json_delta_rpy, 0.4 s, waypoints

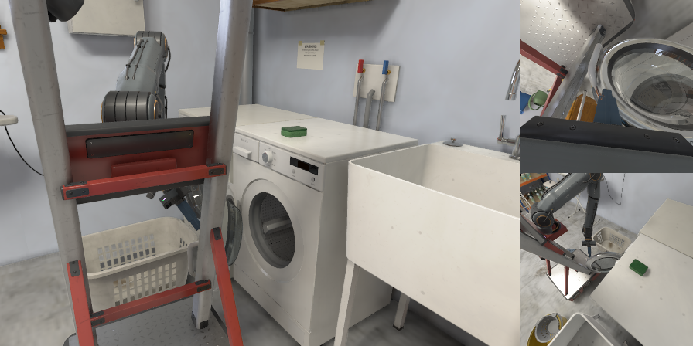R 197 -220 561, -46 -41 -79, 68 -74 -1, 0. Camera -903 177 1167, 81 -49 -32, -50 -86 3

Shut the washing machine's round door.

{"arm": {"position": {"x": -8.2, "y": -7.5, "z": 0.8}, "rotation": {"roll": -0.3, "pitch": 0.3, "yaw": 0.5}}}
